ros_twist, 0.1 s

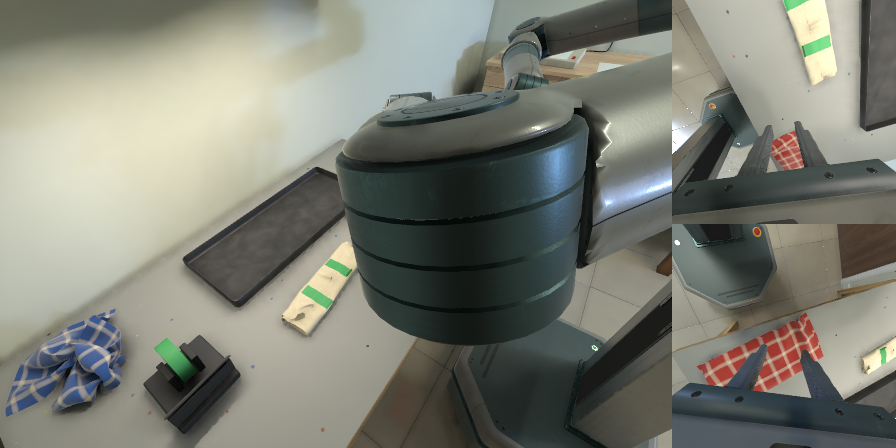R 396 36 857, 9 29 -95, 40 87 30, 62. L 449 268 922, 0 -26 -97, 98 -17 5, 40. Base. Camera 252 743 1378, 48 -56 -67, -79 -62 -5

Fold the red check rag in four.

right_twist: {linear: {x: 0.029, y: -0.061, z: 0.006}, angular: {x: -0.17, y: 0.14, z: -0.61}}
right_gripper: {position: 0.064}
left_twist: {linear: {x: 0.000, y: 0.000, z: 0.000}, angular: {x: 0.00, y: 0.00, z: 0.00}}
left_gripper: {position: 0.040}
cmd_vel: {linear: {x: 0.000, y: 0.000}, angular: {z: 0.00}}
